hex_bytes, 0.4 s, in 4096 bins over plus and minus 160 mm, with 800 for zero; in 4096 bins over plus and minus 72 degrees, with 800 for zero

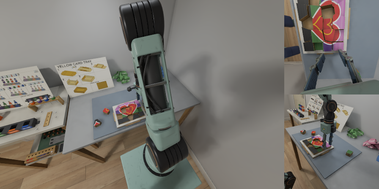R -13 628 481, 0 100 0, -57 0 82, 57. Base. Camera 705, 0 75 66, 100 0 0

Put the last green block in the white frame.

3B5A48800801806771959800800800
